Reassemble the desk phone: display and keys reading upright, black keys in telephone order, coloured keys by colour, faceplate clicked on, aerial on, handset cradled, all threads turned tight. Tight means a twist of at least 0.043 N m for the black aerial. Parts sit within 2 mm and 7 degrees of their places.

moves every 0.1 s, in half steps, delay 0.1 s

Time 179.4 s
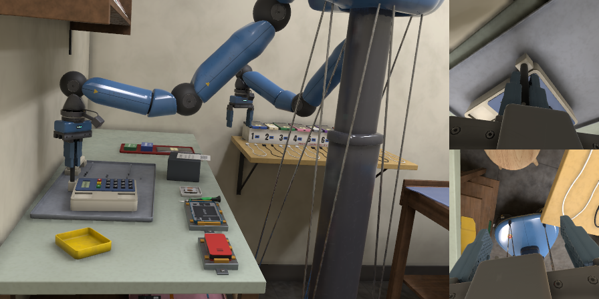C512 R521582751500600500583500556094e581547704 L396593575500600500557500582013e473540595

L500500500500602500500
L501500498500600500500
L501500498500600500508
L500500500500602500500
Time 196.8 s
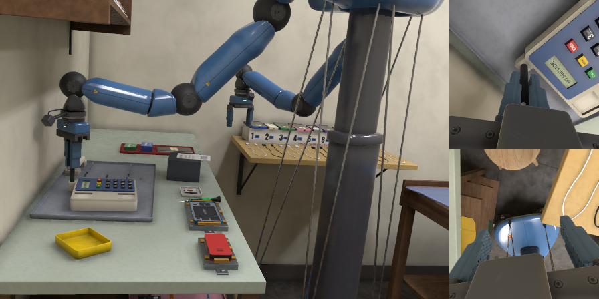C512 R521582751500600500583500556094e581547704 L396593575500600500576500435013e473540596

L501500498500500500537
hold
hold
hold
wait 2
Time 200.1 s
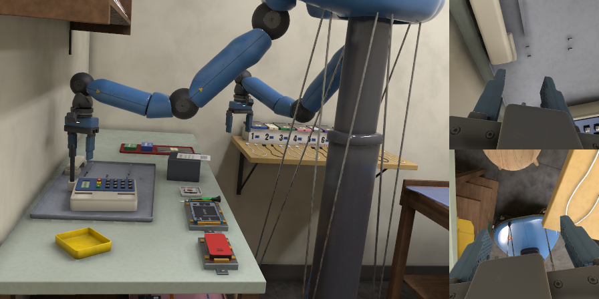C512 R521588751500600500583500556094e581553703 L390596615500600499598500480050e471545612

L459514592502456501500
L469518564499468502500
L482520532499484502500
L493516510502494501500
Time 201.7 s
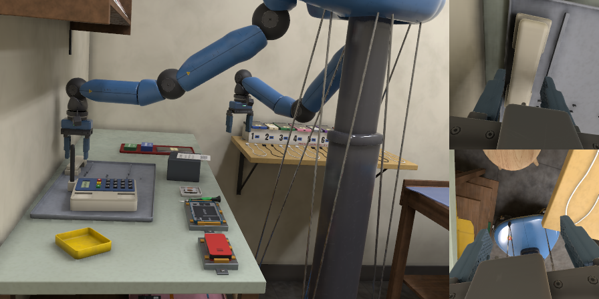C512 R521588751500600500583500556094e581553703 L381602634500600500599500511050e459532622

L500526500
L500522500
L500512500499500502476
L500504500
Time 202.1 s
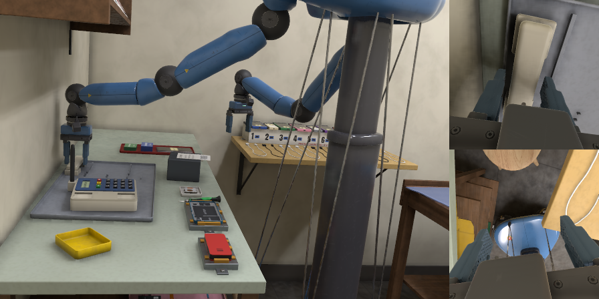C512 R521588751500600500583500556094e581553703 L381607634500600500599500511050e458529622

hold
hold
hold
hold
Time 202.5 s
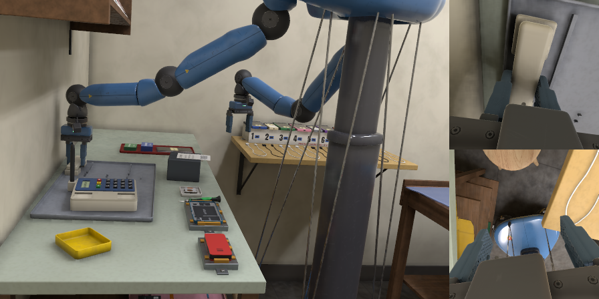C512 R521588751500600500583500556094e581553703 L381608634500600500599500511034e458530622

L500498500
L500488500500500500490
L502470499
L511448491500494500500
L524432476500484500500
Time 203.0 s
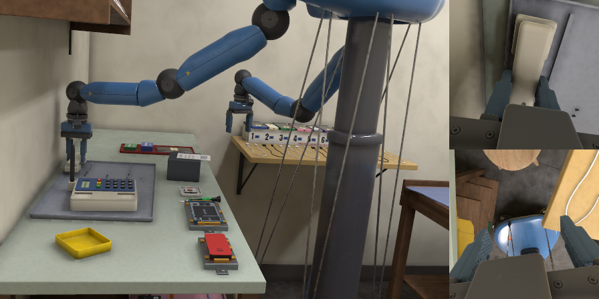C512 R521588751500600500583500556094e581553703 L381603633499600500599501511034e459531622

L547446453501470498500
L568470432501456498500
L581488415501446498500
L586496404501440498500
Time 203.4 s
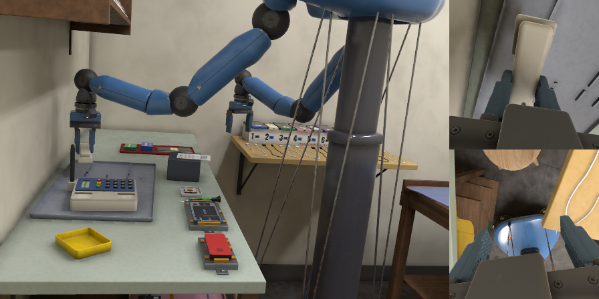C512 R521588751500600500583500556094e581553703 L393593622499600500593501537034e470544617

L584500397501438498500
L581500394498436499500
L574500390498436499500
L566500386501436498500
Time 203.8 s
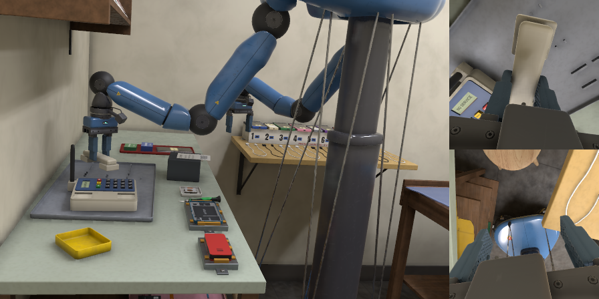C512 R521588751500600500583500556094e581553703 L411593599499600500565501576034e486556608

L556500381501436498500
L546500376498436499500
L537500371498436499500
L531500373500438500500
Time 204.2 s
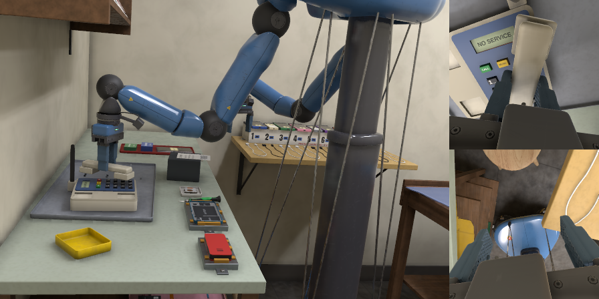C512 R521588751500600500583500556094e581553703 L422593572500600500522500598034e494559599

L525498386500444500500
L520500404500454500500
L513506435498470499500
L506514466498484499500
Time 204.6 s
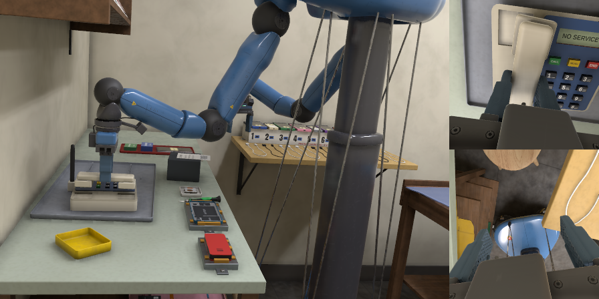C512 R521588751500600500583500556094e581553703 L427594549500600500483500599034e493557589

L503512488
hold
hold
hold
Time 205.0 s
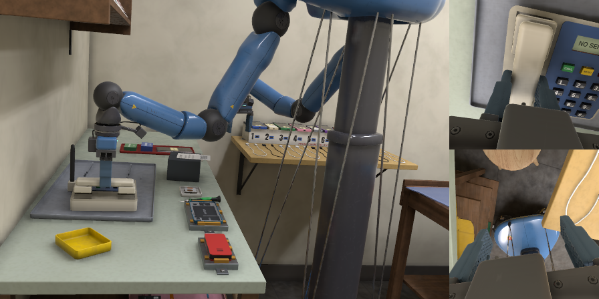C512 R521588751500600500583500556094e581553703 L427596546500600500479500598034e493557587

L501508498
L499518498
L499516498
L500512500
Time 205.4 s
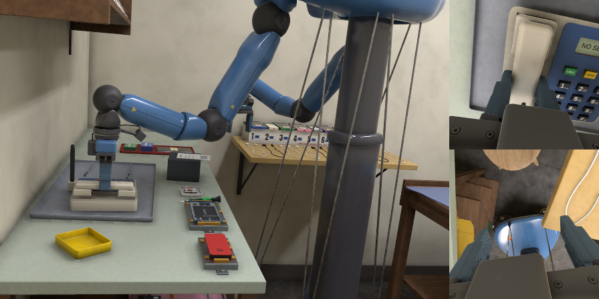C512 R521588751500600500583500556094e581553703 L427598546500600500479500598034e493557587

L500508500
L500506500
hold
L500502500
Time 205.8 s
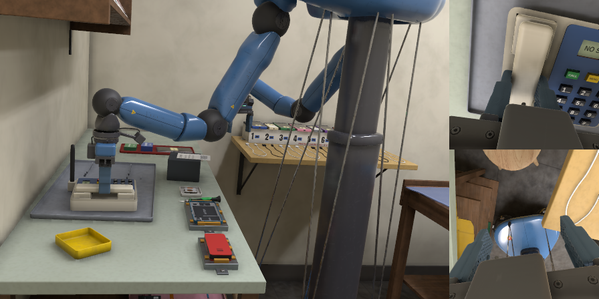C512 R521588751500600500583500556094e581553703 L427600546500600500479500598034e494557587

hold
hold
L500502500502500501517
hold
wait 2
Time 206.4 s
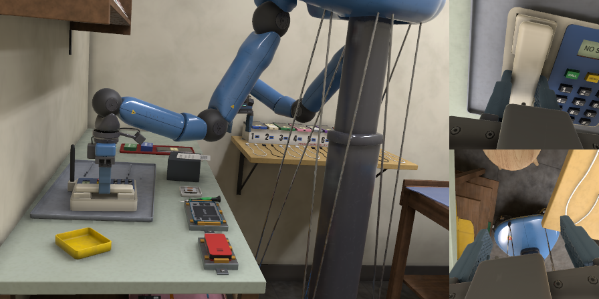C512 R521588751500600500583500556094e581553703 L427600546500600500479500598034e493557587

hold
L502500501
L500490500498500501500
L499474498496500505500
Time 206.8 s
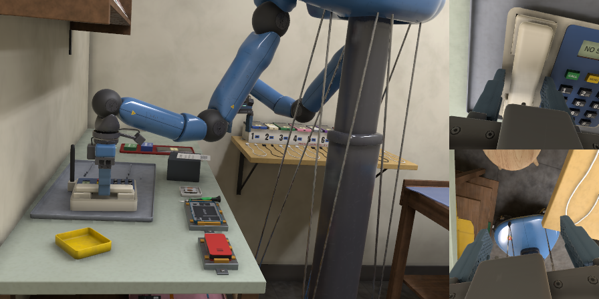C512 R521588751500600500583500556094e581553703 L427601546500600500479500598051e494557587

L505460504495500511500
L519450512491500516500
L536442521488500519500
L551440532485500523500
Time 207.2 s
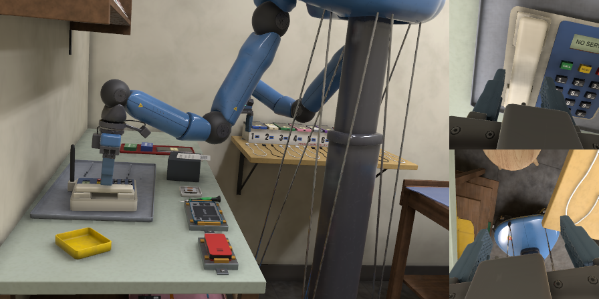C512 R521588751500600500583500556094e581553703 L429592547492600496479503598051e498559590

L560442538484500525500
L560444538484500525500
L549454531486500521500
L534468520490500514500
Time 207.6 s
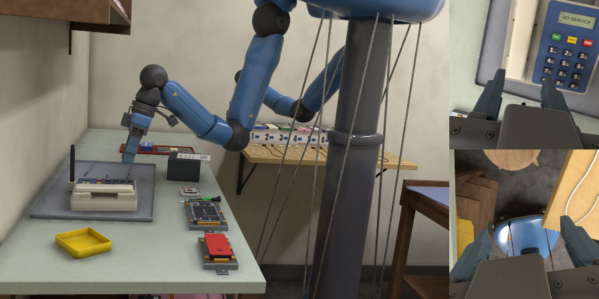C512 R521588751500600500583500556094e581553703 L441579555474595484478510597051e514566600

L518482509496500507500
L505494504
L500500500
L500500500500500500500
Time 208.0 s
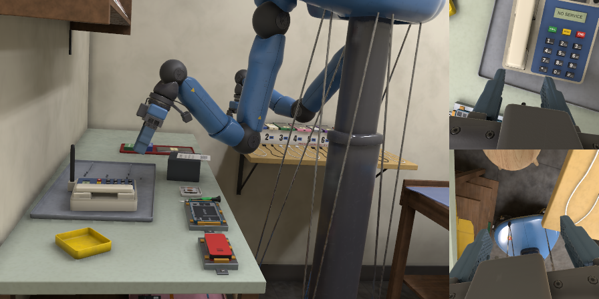C512 R521588751500600500583500556094e581553703 L446574558467592479477513596051e520567604

hold
hold
hold
hold
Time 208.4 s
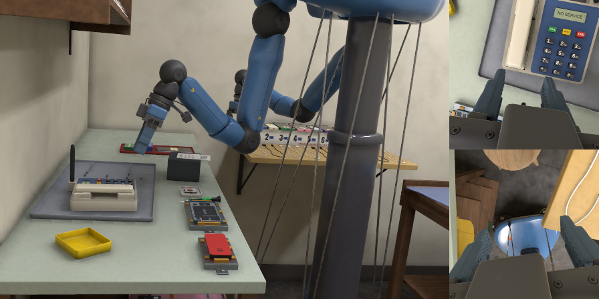C512 R521588751500600500583500556094e581553703 L446575558467592480477513596051e520567604

hold
hold
hold
hold
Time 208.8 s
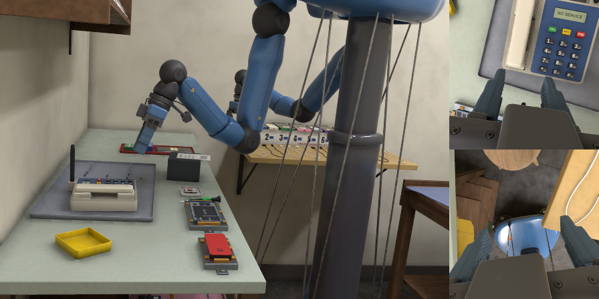C512 R521588751500600500583500556094e581553703 L446575558467592480477513596051e520567604

hold
hold
hold
hold
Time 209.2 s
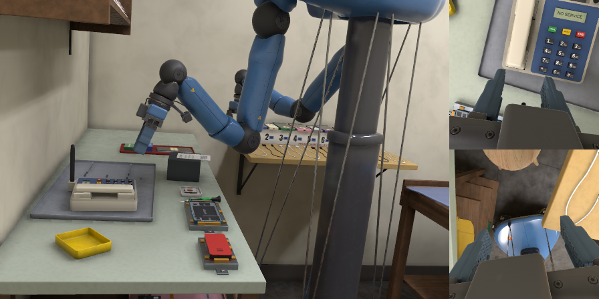C512 R521588751500600500583500556094e581553703 L446575558467592480477513596051e520567604

done
